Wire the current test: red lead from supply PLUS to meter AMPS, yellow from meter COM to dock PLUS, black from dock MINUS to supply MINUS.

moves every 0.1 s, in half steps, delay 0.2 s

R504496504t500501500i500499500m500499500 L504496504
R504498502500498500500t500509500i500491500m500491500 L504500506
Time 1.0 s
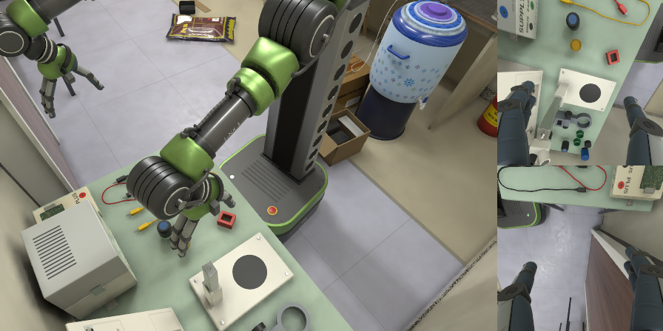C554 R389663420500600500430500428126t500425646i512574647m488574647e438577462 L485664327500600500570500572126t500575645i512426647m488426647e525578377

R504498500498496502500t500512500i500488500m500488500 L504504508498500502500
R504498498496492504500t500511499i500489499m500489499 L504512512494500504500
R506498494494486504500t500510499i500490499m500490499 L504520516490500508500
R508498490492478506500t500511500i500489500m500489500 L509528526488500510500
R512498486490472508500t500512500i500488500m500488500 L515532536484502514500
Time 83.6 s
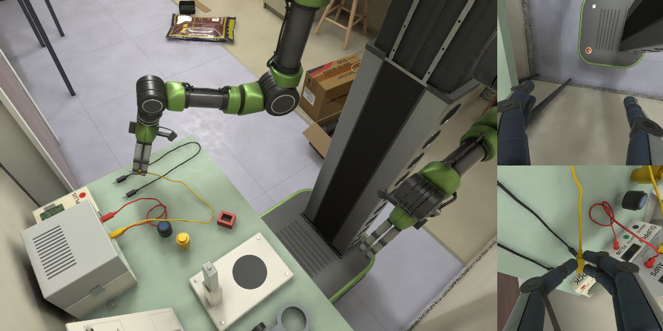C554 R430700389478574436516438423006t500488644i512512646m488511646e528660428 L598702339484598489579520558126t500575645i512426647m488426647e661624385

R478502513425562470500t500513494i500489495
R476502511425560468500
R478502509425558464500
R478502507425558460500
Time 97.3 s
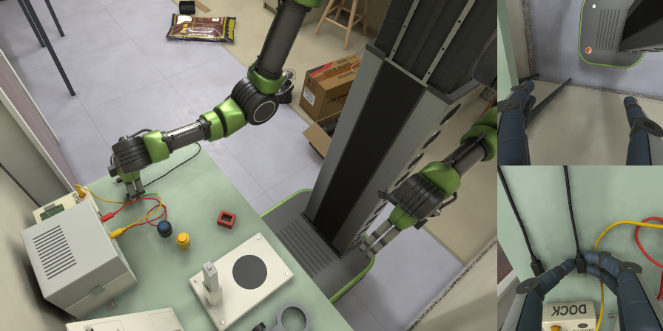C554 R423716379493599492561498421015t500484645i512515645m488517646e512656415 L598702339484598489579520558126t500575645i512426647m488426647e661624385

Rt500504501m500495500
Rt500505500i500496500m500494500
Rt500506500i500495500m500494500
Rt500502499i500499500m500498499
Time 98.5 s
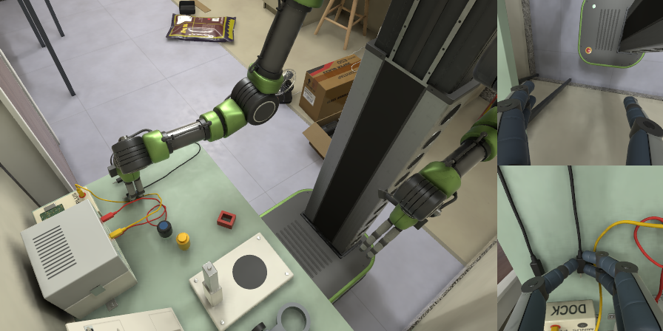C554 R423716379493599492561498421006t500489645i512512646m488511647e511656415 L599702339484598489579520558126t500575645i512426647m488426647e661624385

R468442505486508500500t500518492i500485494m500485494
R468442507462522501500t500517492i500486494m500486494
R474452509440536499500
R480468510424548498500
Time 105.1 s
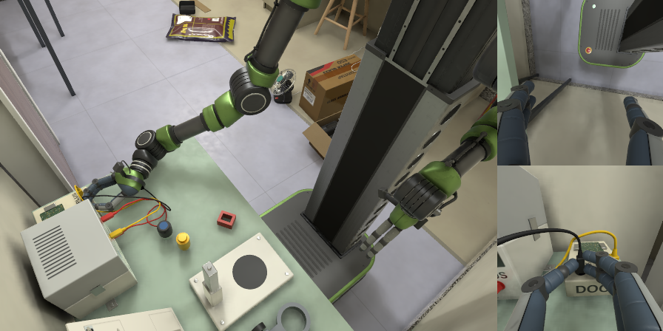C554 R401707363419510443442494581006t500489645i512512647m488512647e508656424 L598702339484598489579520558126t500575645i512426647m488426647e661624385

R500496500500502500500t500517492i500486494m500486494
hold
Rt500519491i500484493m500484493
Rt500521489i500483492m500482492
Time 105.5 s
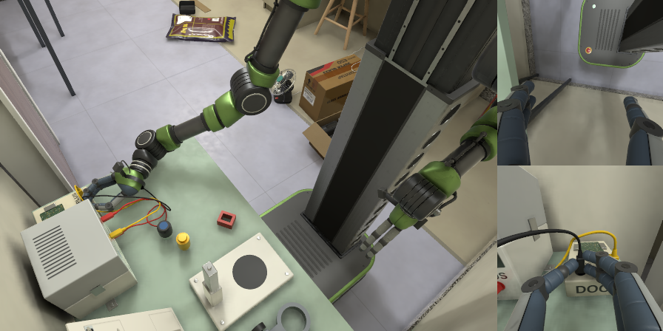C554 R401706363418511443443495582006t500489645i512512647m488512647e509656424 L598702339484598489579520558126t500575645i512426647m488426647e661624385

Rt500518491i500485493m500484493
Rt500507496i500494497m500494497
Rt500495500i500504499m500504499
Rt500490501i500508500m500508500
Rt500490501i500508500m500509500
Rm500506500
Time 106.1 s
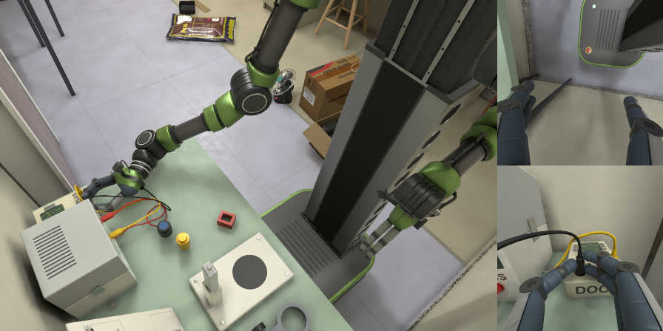C554 R400706363418511444443495582008t500487645i512513646m488513647e509656424 L598702339484598489579520558126t500575645i512426647m488426647e661624385

Rt500498500i500502500m500502500
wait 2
R502498500
hold
R502496500
R504496500
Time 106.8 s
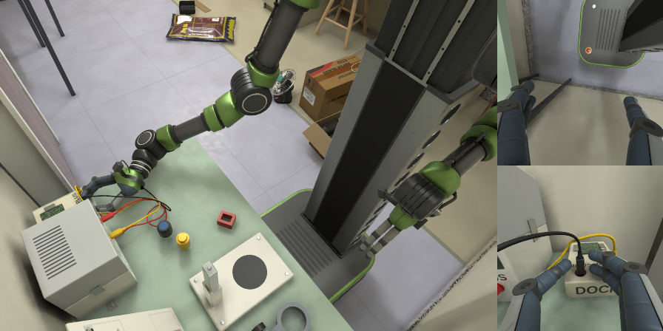C554 R400706363418511444443495582025t500479646i512520646m488520647e509656424 L598702339484598489579520558126t500575645i512426647m488426647e661624385

R506494504
R508490506
R510482508
R510478516502498502500
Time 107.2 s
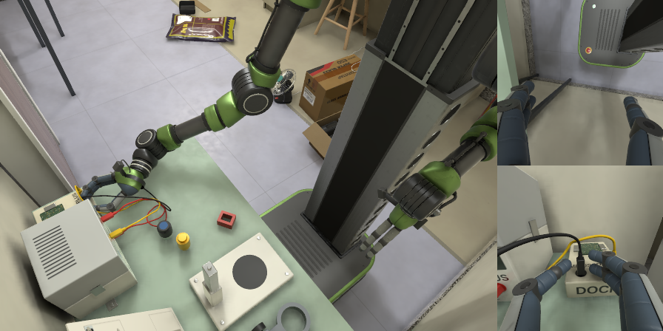C554 R401705363418511444443494582025t500479646i512520646m488520647e510656425 L598702339484598489579520558126t500575645i512426647m488426647e661624385

R511474530504496504500
R509478544518488512500
R507482554539476523500
R505488558559464535500
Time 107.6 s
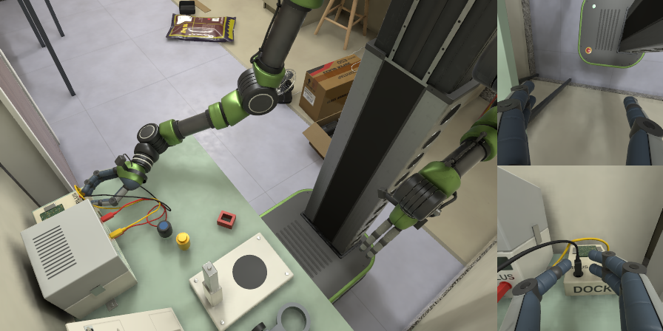C554 R403702367419511442442492581025t500479646i512520646m488520647e514658426 L598702339484598489579520558126t500575645i512426647m488426647e661624385

R503494554571454538500
R501494548577450538500
R501494544581450536500
R501494540583450534500
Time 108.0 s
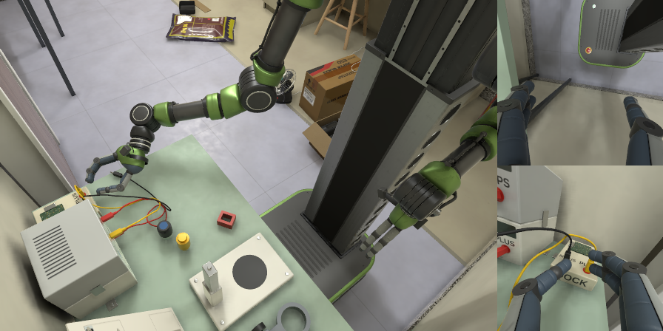C554 R404700374428515432433461563025t500479646i512520646m488520647e514658429 L598702339484598489579520558126t500575645i512426647m488426647e661624385

R503494534585448530500
R501492530587448526500
R503492524587450520500
R502492520588450516500
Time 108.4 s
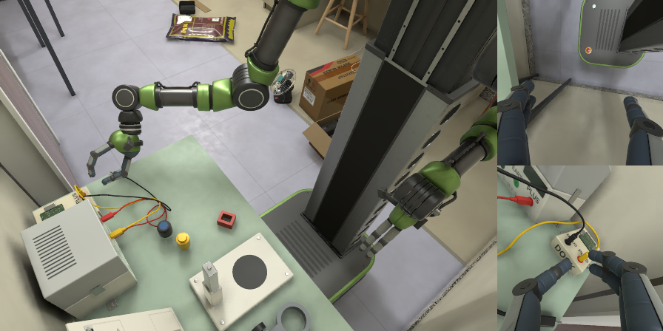C554 R404700382447540426433426507025t500479646i512520646m488520647e509656429 L598702339484598489579520558126t500575645i512426647m488426647e661624385

R504494516590450510500
R504496514592452504500
R504498512594456496500
R504502510594458490500
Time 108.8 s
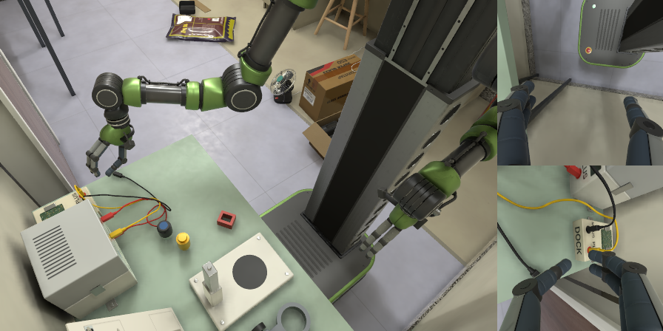C554 R405700386462572441447431451025t500479646i512520646m488520647e503654425 L598702339484598489579520558126t500575645i512426647m488426647e661624385

R506504508594462484500
R510516514581468478500
R517534522563480476500
R519542528540490479500
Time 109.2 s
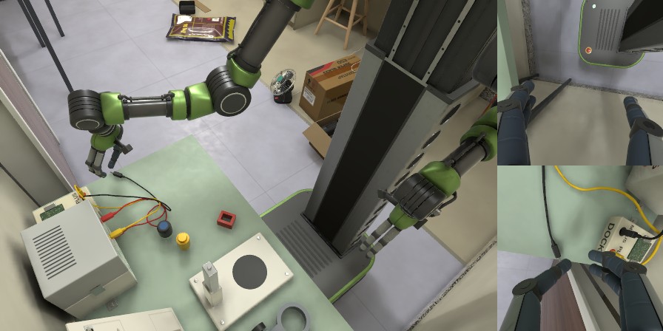C554 R406701389478595480461472412025t500479646i512520646m488520647e494649416 L598702339484598489579520558126t500575645i512426647m488426647e661624385

R517540526520496488500
R512528518508498494500
hold
hold
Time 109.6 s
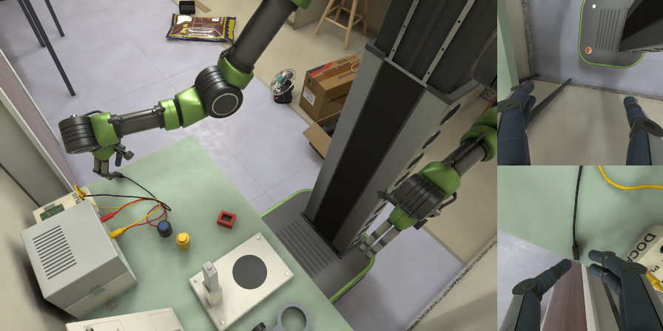C554 R409708394489599501465497406025t500479646i512520646m488520647e488645410 L598702339484598489579520558126t500575645i512426647m488426647e661624385

hold
hold
R502502500
R502506500
R504514500
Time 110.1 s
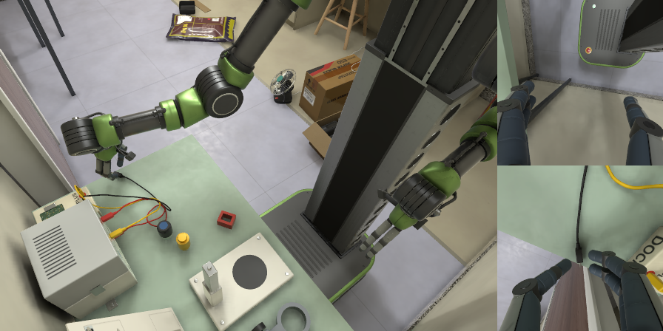C554 R409709395490599502465498406025t500479646i512520646m488520647e488645410 L598702339484598489579520558126t500575645i512426647m488426647e661624385

R504522500
R504528500
R502528500
R502522500
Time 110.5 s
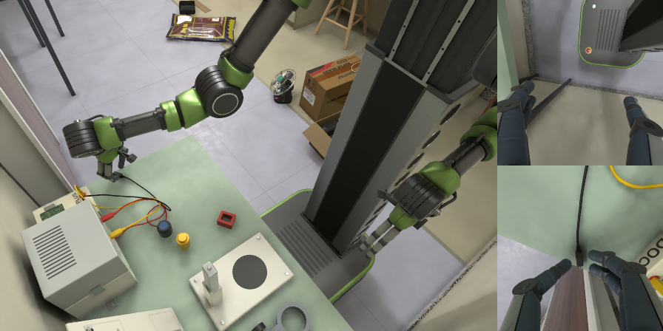C554 R410712394490599502465498406025t500479646i512520646m488520647e488645410 L598702339484598489579520558126t500575645i512426647m488426647e661624385

R502514500
R502508500
hold
hold
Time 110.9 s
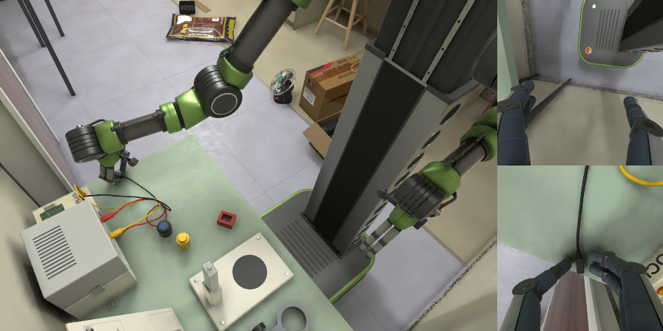C554 R410716394490599502465498406025t500479645i512520646m488520647e488644410 L598702339484598489579520558126t500575645i512426647m488426647e661624385

Rt500504500i500497500m500496500
Rt500505500i500496500m500495500
Rm500495500
Rt500505500i500496500m500495500
Rt500505500i500496500m500495500
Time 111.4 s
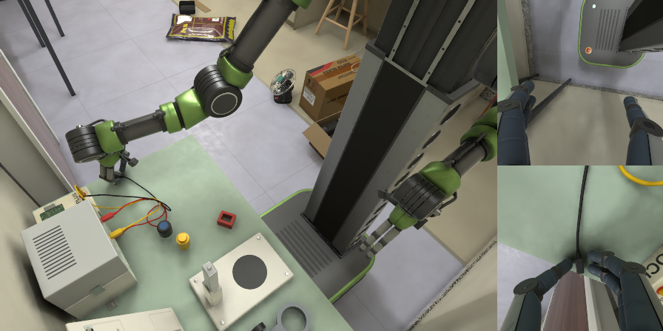C554 R410716394489599502465498406020t500481645i512519646m488518647e487644410 L598702339484598489579520558126t500575645i512426647m488426647e661624385

Rt500505500m500495500
Rt500505500i500496501m500495500
Rt500499500i500496501m500499500
Rt500499500i500496500
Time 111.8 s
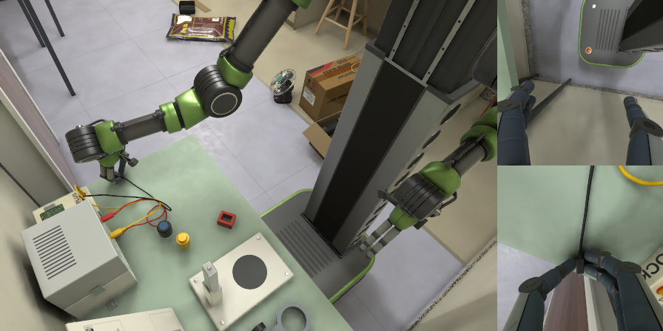C554 R410716394489599502465498406010t500486645i512515646m488512647e487644410 L598702339484598489579520558126t500575645i512426647m488426647e661624385

R502504502t500506498i500497499m500494498
Rt500516493i500492496m500488495
Rt500523489i500486494m500482492
Rt500522488i500484493m500481491
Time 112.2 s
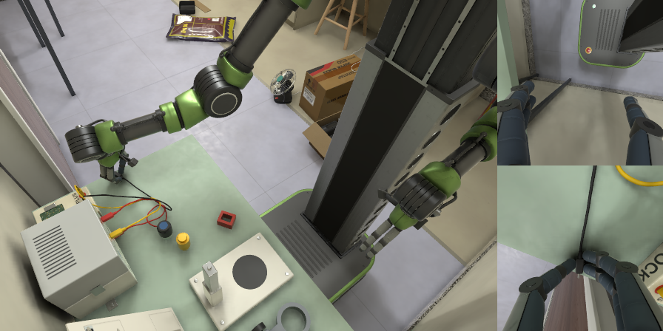C554 R410716394489599502465498406010t500485646i512512647m488512647e487644409 L598702339484598489579520558126t500575645i512426647m488426647e661624385

hold
hold
R504490502
R504474502
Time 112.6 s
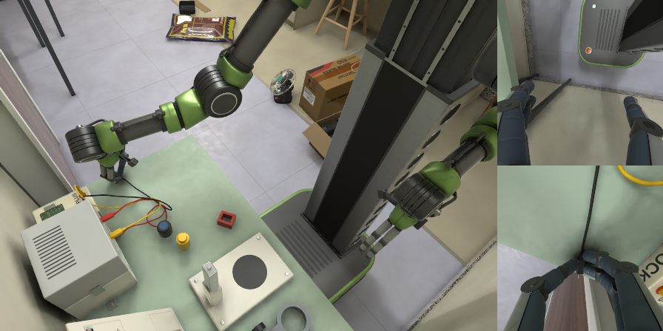C554 R410716394489599502465498406005t500490644i512512646m488511647e488644410 L598702339484598489579520558126t500575645i512426647m488426647e661624385

R506446500498498506500
R510422498494496512500
R514398498491486522500
R518380496489476530500
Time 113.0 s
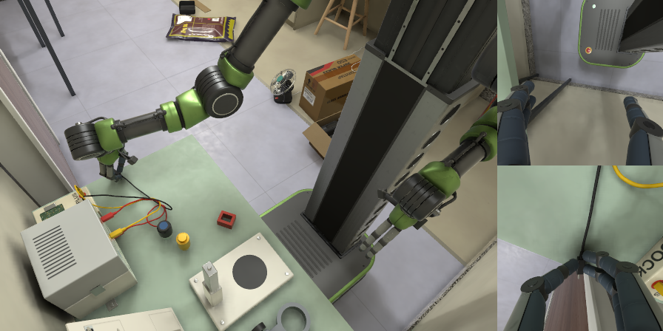C554 R410712394489599502465498406005t500490644i512512646m488511647e489645410 L598702339484598489579520558126t500575645i512426647m488426647e661624385

R524370487491466532500
R527372475495460528500
R535388455498454518500
R540408435502452510500
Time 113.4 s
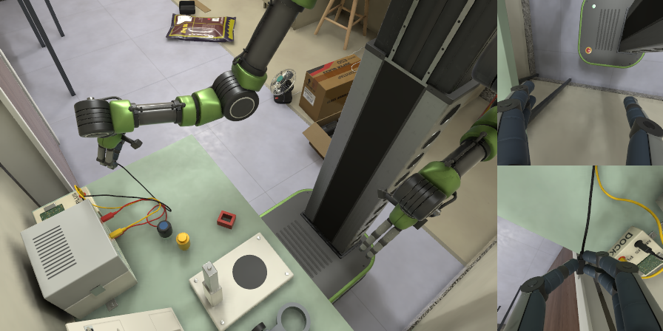C554 R412694393474596494478488403005t500490644i512512646m488511647e500652414 L598702339484598489579520558126t500575645i512426647m488426647e661624385

R550428413504450506500
R556444397504450504500
R561458387506452500500
R563466380506452498500
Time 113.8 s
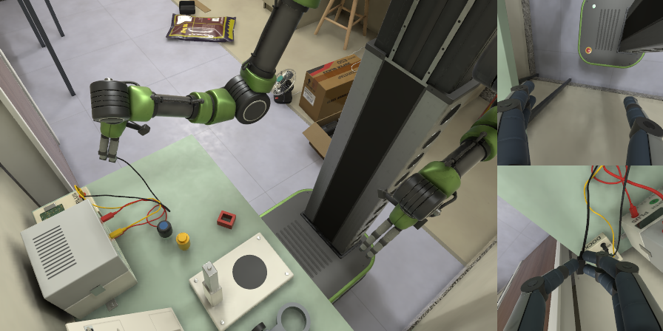C554 R418677383469594486506487401005t500490644i512512646m488511647e506654413 L598702339484598489579520558126t500575645i512426647m488426647e661624385

R565478378508454496500
R567488378512454494500
R567504378516458492500
R567516380518460490500
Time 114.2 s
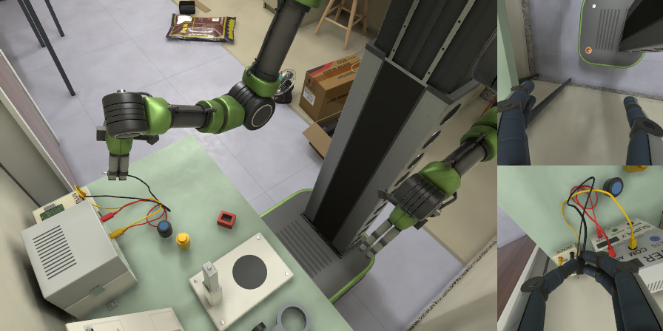C554 R429671363474595481533491406005t500490644i512512646m488511647e509653407 L598702339484598489579520558126t500575645i512426647m488426647e661624385

R565538384524462487500
R561554392526462489500
R552576407526462493500
R542594425522466497500
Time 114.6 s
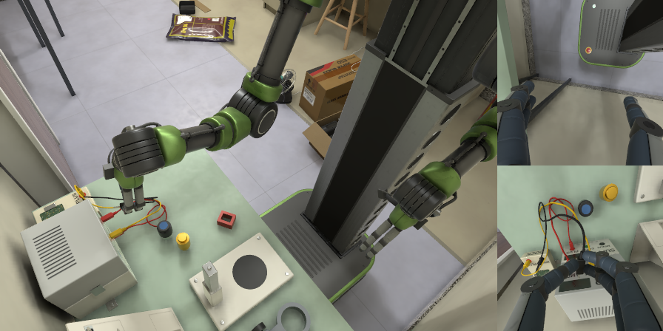C554 R440673343483598487555498416005t500490644i512512646m488511647e509650397 L598702339484598489579520558126t500575645i512426647m488426647e661624385

R527612447514474500500
R511622466508482500500
R494616482
R482598492
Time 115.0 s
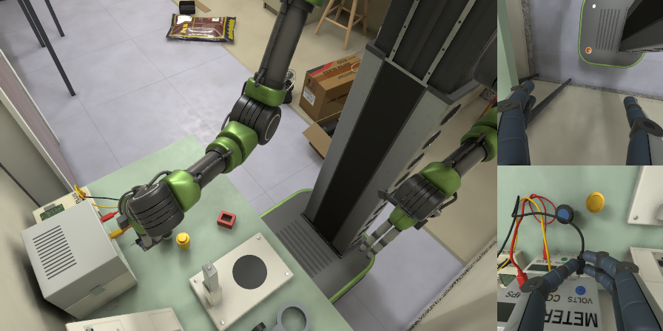C554 R448688328488599498570507429005t500490644i512512646m488511647e511648390 L598702339484598489579520558126t500575645i512426647m488426647e661624385

R478570499
R480544500
R486522500
hold
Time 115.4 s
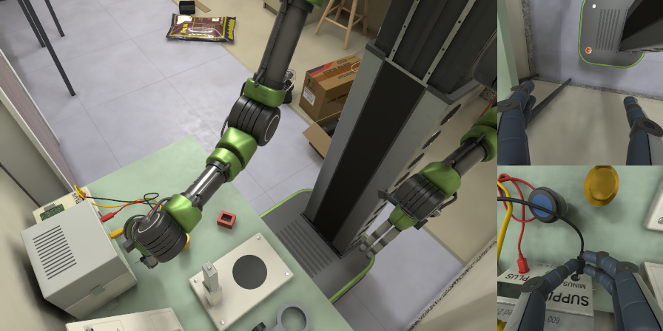C554 R446706326488599500573508433005t500490644i512512646m488511647e510646388 L598702339484598489579520558126t500575645i512426647m488426647e661624385

hold
hold
hold
R500500502
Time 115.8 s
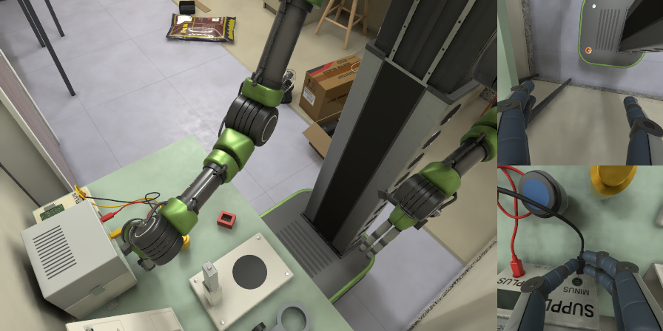C554 R444709326488599499573508432005t500490644i512512646m488511647e509645387 L598702339484598489579520558126t500575645i512426647m488426647e661624385

R496500500
R492500498
R488500496
R490500494
R490498492
R490498492
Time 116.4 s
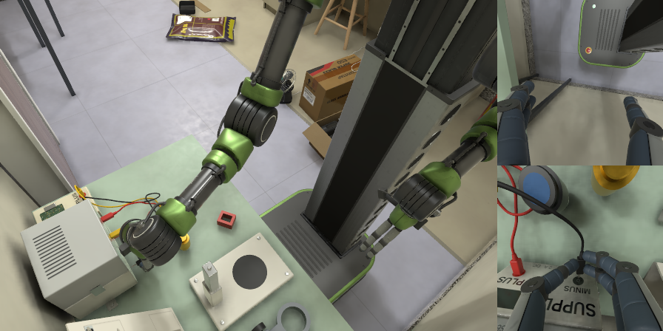C554 R443709325488599499573508432005t500490644i512512646m488511647e508645386 L598702339484598489579520558126t500575645i512426647m488426647e661624385

R490498494
R490498494
R488498492
R488498492
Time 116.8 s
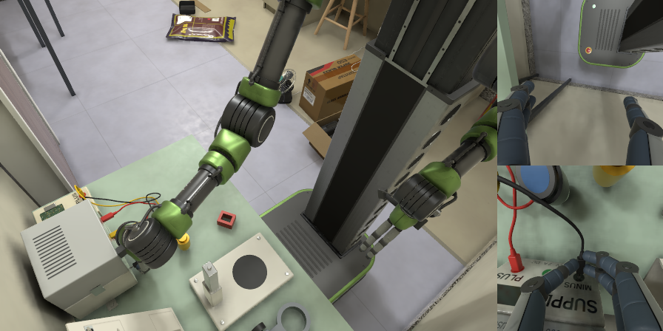C554 R441709324488599499573508433005t500490644i512512646m488511647e507643384 L598702339484598489579520558126t500575645i512426647m488426647e661624385

R488498492
R486498490
R484498488
R484498488
